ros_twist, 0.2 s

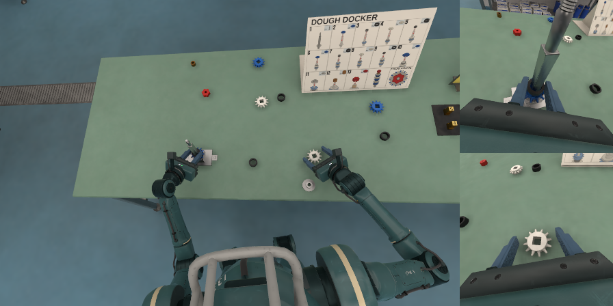R 449 -330 22, 75 24 -61, 30 -95 -1, 75. L 563 117 84, 66 -51 -55, -62 -79 -2, 32. Base. Camera 184 -68 1074, 33 5 -94, -23 -97 -13

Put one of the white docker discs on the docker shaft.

right_twist: {linear: {x: -0.001, y: 0.001, z: -0.017}, angular: {x: 0.00, y: 0.00, z: 0.00}}
right_gripper: {position: 0.075}
left_twist: {linear: {x: 0.001, y: 0.001, z: -0.016}, angular: {x: 0.00, y: 0.00, z: 0.00}}
left_gripper: {position: 0.000}
cmd_vel: {linear: {x: 0.000, y: 0.000}, angular: {z: 0.00}}
